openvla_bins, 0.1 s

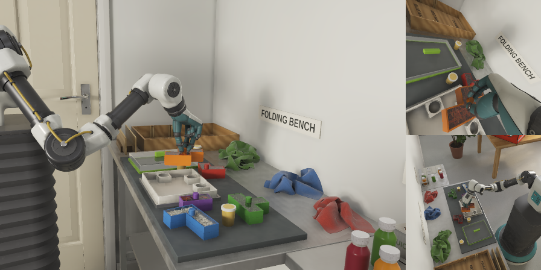R -59 39 1152, -2 98 20, 59 -15 79, 9, tips 16 35 124, 24 59 125, 7 58 126, -10 42 58, -22 41 53. Base. Camera 421, 3 -98 -21

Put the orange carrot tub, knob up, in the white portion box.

124 133 130 128 119 126 0 128 128 128 128 128 128 128 128 128 128 128 128 128 128 128 128 128 128
